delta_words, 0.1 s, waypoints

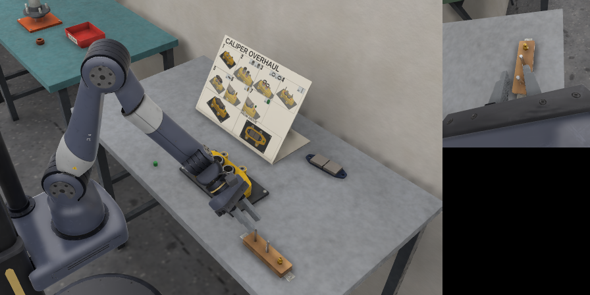R 85 945 819, 66 65 -38, -51 1 -86, 26. Base. Camera 1043, 0 64 76, 100 0 0

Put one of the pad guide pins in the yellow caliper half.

R right 3 down 7 near 1 tipaway 0 B500500500
